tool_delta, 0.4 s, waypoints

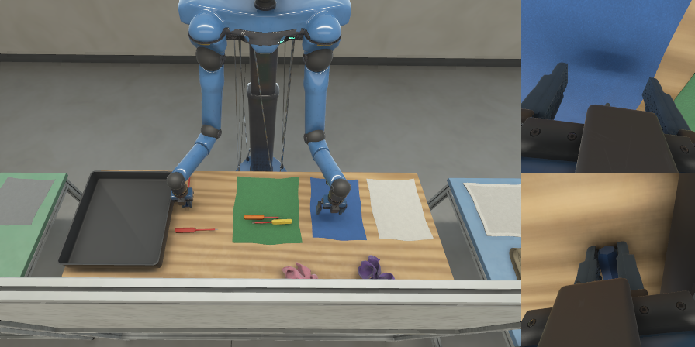R -353 1265 627, 0 100 0, -100 0 -5, 24. L 332 1219 569, 0 100 0, -100 0 0, 94. Base. Camera 1278, 1 84 54, 100 -1 0

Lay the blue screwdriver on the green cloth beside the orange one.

R501495469499501500476 L500500500 B500500500
